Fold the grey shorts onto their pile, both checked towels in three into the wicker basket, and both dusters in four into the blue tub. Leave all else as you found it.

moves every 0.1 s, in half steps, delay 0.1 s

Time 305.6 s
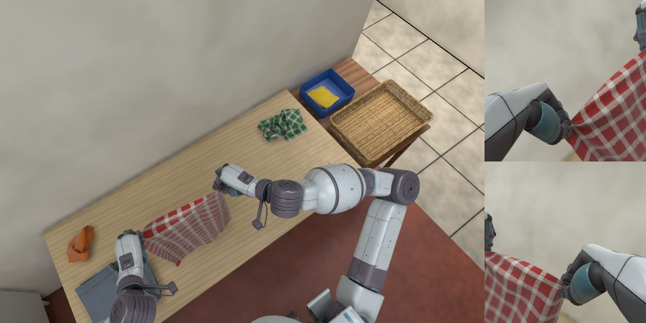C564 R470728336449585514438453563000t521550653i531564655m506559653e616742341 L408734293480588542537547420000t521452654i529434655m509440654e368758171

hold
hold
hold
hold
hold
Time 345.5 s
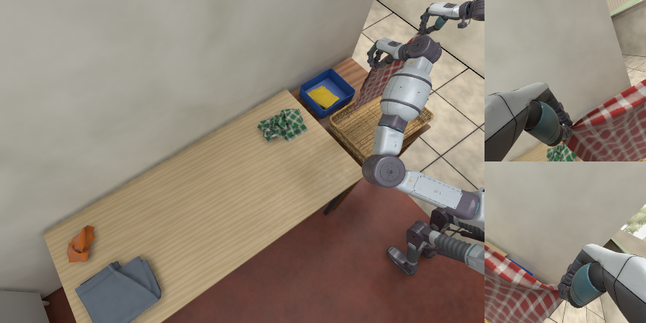C564 R688748529490599514442483579000t520548653i529558653m505562654e817742501 L630754487489598514558518421000t520454654i531437655m507438654e614754360

B500498500
hold
hold
hold
hold
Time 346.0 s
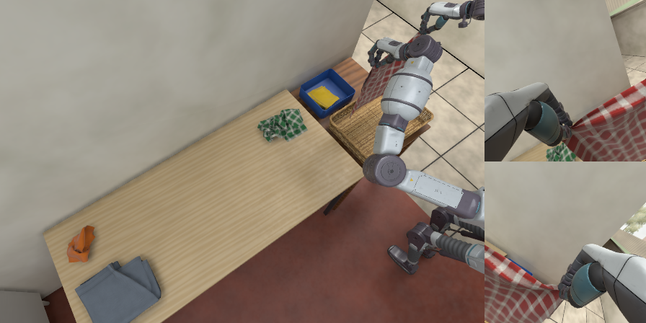C564 R689748530490599514442483579000t520548653i530558653m505562654e817742501 L630754487489598514558518421000t520454654i531437655m507438654e615754360

hold
hold
hold
hold
hold
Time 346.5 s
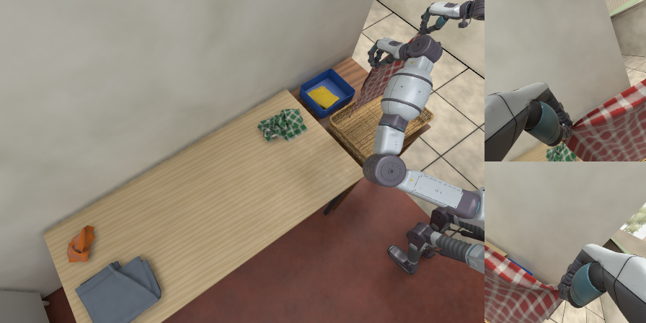C564 R688748530490599514442483579000t520548653i530558653m505562654e817742501 L630754487489598514558518421000t520454654i531437655m507438654e615754360

hold
hold
hold
hold
hold
R502506502 L500506502
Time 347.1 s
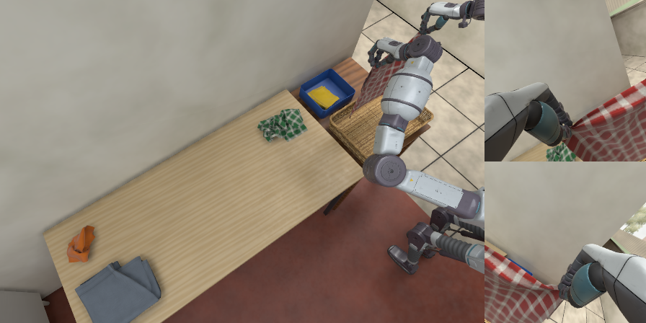C564 R689748530490599514442483579000t520548653i529558653m505562654e817742501 L630754487489598514558518421000t520454654i531437655m507438654e615754360

R503514504 L503514506
R505522507 L505520509
R505526507 L506524511
R507530509500502500500 L504530514500502500500
R507534507 L506534513
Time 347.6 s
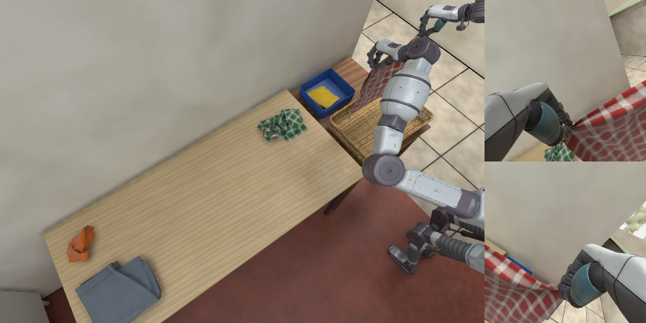C564 R690753531490598514442483579000t520548653i530558653m505562654e819745502 L631759489489598514558518420000t520454654i531437655m507438654e614756361

R507540507 L506538511
R507544509e519516503 L505544509
R507548507500502500500 L503546508500502498500
R505548503 L503546506e495516493
R502550502 L500548502
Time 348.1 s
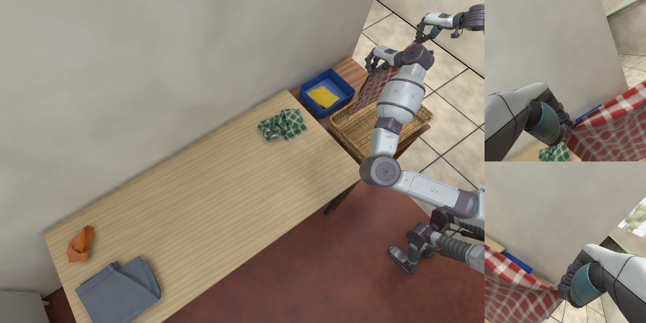C564 R692765533490598514443483580000t520548653i529558653m505562654e823749503 L633770492490599514557517420000t520454654i531437655m507438654e614761362

R500550502 L498550500
R500552500 L500552500
R500552500 L500548500
R500546498e510516502 L503538495
R503538495 L508530487
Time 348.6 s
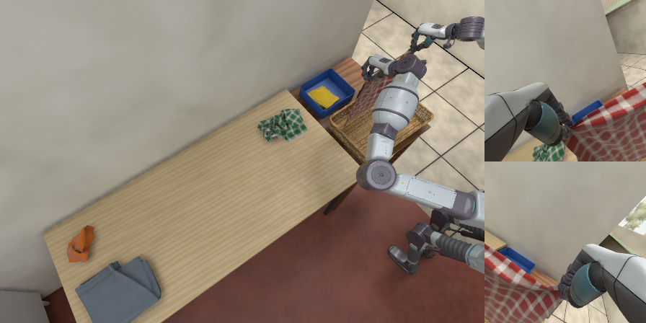C564 R692778533490598514443483580000t520548653i530558653m505562654e825756504 L633783492490599514557517420000t520454654i531437655m507438654e612767360

R513526482 L518522473
R523522468 L527520462e491504469
R530518459 L530518457
R532518457 L530518457
R530518459498500500500 L528518461
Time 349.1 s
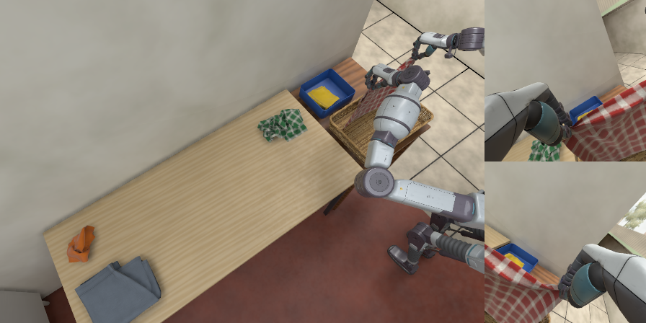C564 R697785526490598515443482580000t520548653i529558653m505562654e830759504 L639789483490598515557518420000t520454654i531437655m507438654e610770354

R528520461e528504496 L527518464498500498500
R527518464498500498500e523496494 L525518466
R527516464497500496500 L525518464498500498500
R527520464 L525520464496500499500
R525518464498500498500 L525518466e497498482
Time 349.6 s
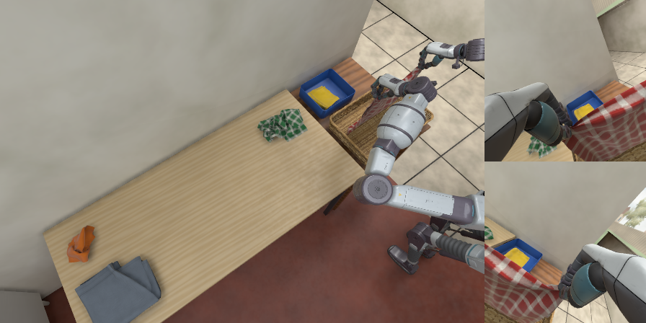C564 R704790516491599513443484581000t520548653i529558653m505562654e837761503 L646794473491599514557517419000t520454654i531437655m507438654e609773348

R525522466496500499500 L525522468495500497500
R525524466 L523522466
R525526466497500496500 L523526466
R523526466497500496500 L523528468498500498500
R523526468495500497500 L521528468495500497500
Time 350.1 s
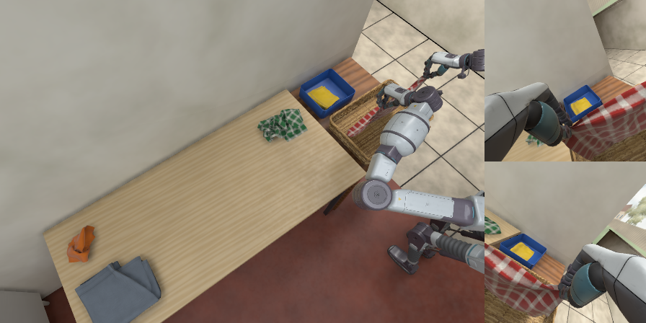C564 R711796506492599512443486581000t520548653i529558653m505562654e843763502 L652800464492599512557514419000t520454654i531437655m507438654e608774343

R523528468e516504496 L522528470495500497500
R522530470495500497500e514500496 L522530472495500497500
R520532471495500497500 L520534473495500497500
R520536473495500497500 L518536473
R520536475 L518536475496500499500e498506488
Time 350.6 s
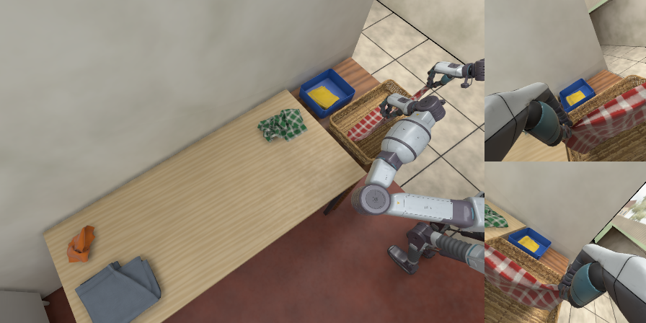C564 R716804498494599508443490581000t520548653i529558653m505562654e847765501 L658808456494599508557510419000t520454654i531437655m507438654e607778340

R518538475495500497500 L518536475495500497500
R518536475495500497500 L518536475495500497500
R518538475495500497500 L516538475
R516538475 L517538477496500499500
R516538475498500498500 L515538478
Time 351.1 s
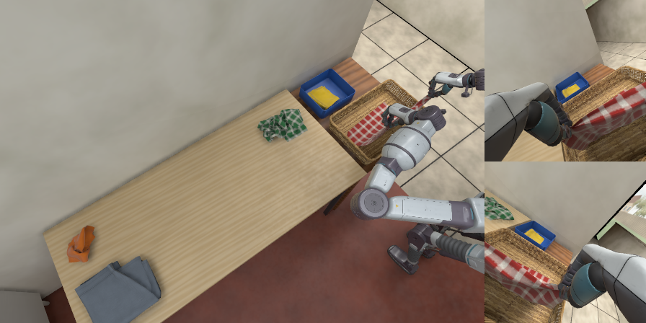C564 R721814491496600505443494582000t520548653i529558653m505562654e850769501 L662818449496600506558507419000t520454654i531437655m507438654e607781336

R517540477498500498500 L517540477497500496500
R517540477495500497500e508512499 L515538479497500496500
R515538479e508508499 L515538481e501510494
R513536482498500498500e508512499 L513536482496500499500
R512534484498500498500e506510499 L512532484
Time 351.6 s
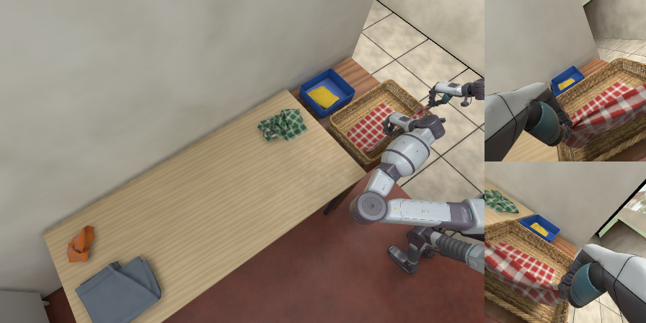C564 R725825485498600503443496582000t520548653i529558653m505562654e852773501 L667828444498600503558504418000t520454654i531437655m507438654e607786334

R510530486495500497500e502510500 L508528487495500497500
R506524489 L507524491
R505522491498500498500 L505522491498500498500
R505516495498500498500 L503516493498500498500
R504508497
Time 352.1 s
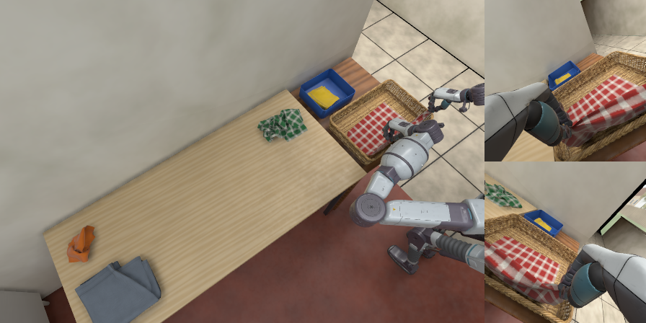C564 R728832482500600500442499582000t520548653i529558653m505562654e853776501 L669835441500600500558501418000t520454654i531437655m507438654e607788333

L502502500
hold
L500500500
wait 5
R502498500
hold
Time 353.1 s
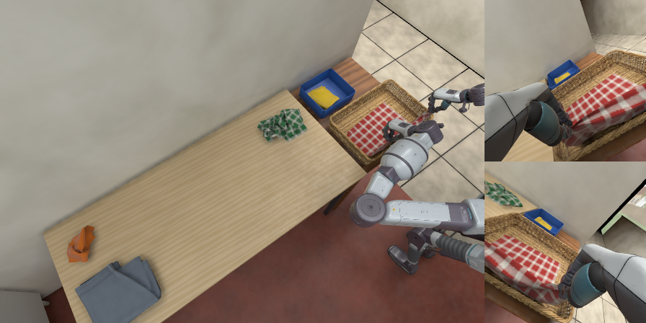C564 R728832482500600500443500582000t520548653i529558653m505562654e853776500 L669835440500600500558500418000t520454654i531437655m507438654e607789333

hold
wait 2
R493502507 L495502505
R488504516 L488502512
R479508523500498500500 L481506519
R474510528 L478508526500498500500
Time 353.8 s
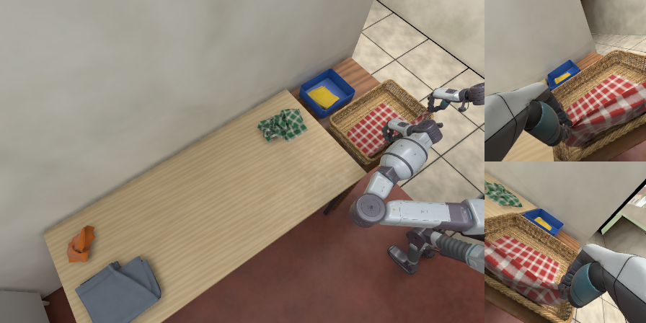C564 R727833483500600500443500582000t520548653i529558653m505562654e852777501 L668836441500600500558500418000t520454654i531437655m507438654e607789333

R471512533e485498506 L474510530
R469512535502498502500 L471512533502498502500
R467512537 L471512533504498501500
R467516537502498502500 L471514533505498503500
R467516537503498504500 L471514535505498503500e499504508
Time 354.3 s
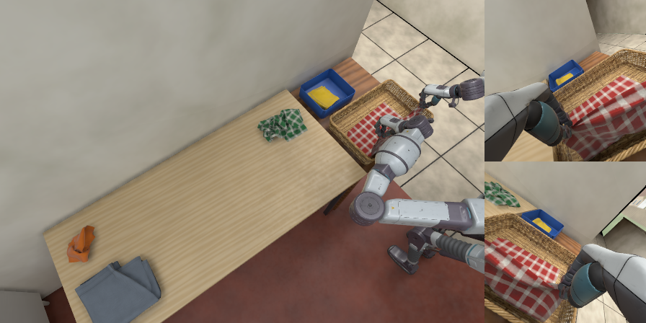C564 R719836492500600501441500581000t520548653i529558653m505562654e847778502 L661839449500600500559501419000t520454654i531437655m507438654e607791335

R468516539505498503500 L471516533505498503500e502502510
R468518539505498503500 L473516532505498503500
R467518535505498503500 L472518531505498503500
R471522533505498505500 L472522531505498503500
R471522535505498505500e488508504 L474524530507498503500
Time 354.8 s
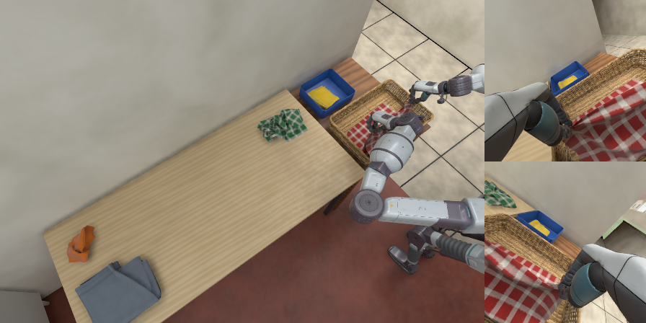C564 R711840502498600503440496580000t520548653i529558653m505562654e842781504 L653843458497600504560505420000t520454654i531437655m507438654e607793338

R471526535505498505500 L474526528507498503500
R471530533505498505500 L474528526507498505500
R470532531507498505500 L476530526505498505500e504514512
R472532531507498505500 L480534525505498505500e501512508
R476534528505498505500 L479534523507498505500e503514508
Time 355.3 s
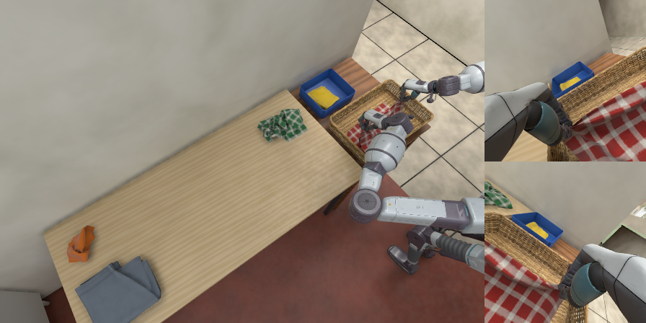C564 R703848511494600508438490578000t520548653i529558653m505562654e837785505 L646850466493599508562510422000t520454654i531437655m507438654e608797340

R478538526505498505500 L483536519507498505500
R479538523507500505500 L485536519507498505500
R481544519507500507500e486524500 L484542517507498505500
R483546519507498507500 L486544514507500505500
R485548519507498507500 L488544512507500505500
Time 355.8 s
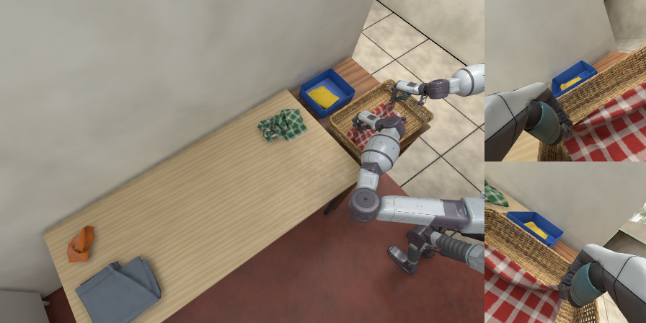C564 R697858518490599513438484577000t520548653i529558653m505562654e833790505 L641860472489599513562517424000t520454654i531437655m507438654e609802342

R486548516507498507500 L490544512507498505500
R488548514507500505500 L491544509507498505500e504520501
R490544512505500505500 L493542509507500505500
R493540509505500503500e496518499 L495536507505500503500
R495532505505500503500 L497530505503500504500
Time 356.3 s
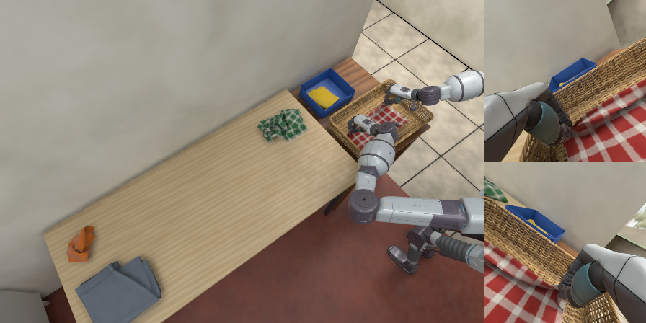C564 R693870523485597518438477575000t520548653i529558653m505562654e831799505 L639871475485597519562524425000t520454654i531437655m507438654e611808342

R496524503 L496520503
R498514500 L498512500
hold
hold
hold
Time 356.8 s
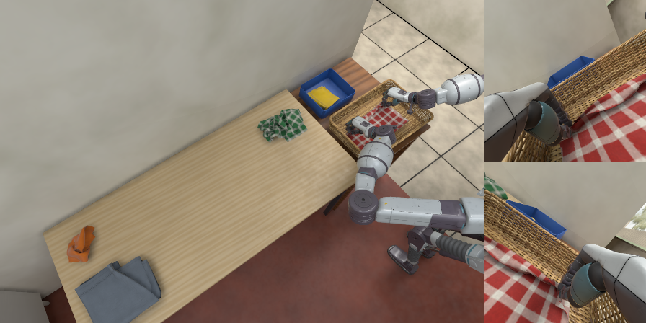C564 R692875524484597520438474574000t520548653i529558653m505562654e830801505 L638876476483597520562526426000t520454654i531437655m507438654e611811343

R498500502t505531486i499483491m501492495 L498500502502500500500t505466485i498522489m500509495
R497500505502500502500t503514494i500501499m501503498 L497500505t503483493i499507496m499498498
R497500505t501494499i500515501m501515500 L495500505502500502500t502503498i499489499m499486500
R497500505502500502500t501486501i500520502m501515501 L495500505t502512500i500484499m500485500
R497498505503498504500t501484502i500515501m500515502 L495500505503500504500t502515501i500483499m500484501
R497500505t500491501i500509500m500507501 L495498505t500510501i500490500m500492501
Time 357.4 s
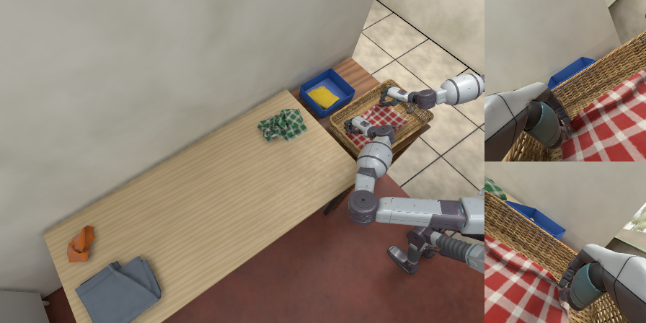C564 R691875525483596521439473574009t521544652i530571654m506574653e830802505 L637876477483596521561527426009t521456652i530428654m506426653e612812343

R497500507502500502500 L495498505502500502500t500503501i500497501m500497501
R495498505502500502500 L495498507502500502500i500501501
R495500505502500502500 L495500505502498502500t500499500m500501500
R497500505502500502500 L497500505502500502500
L498500502502500502500
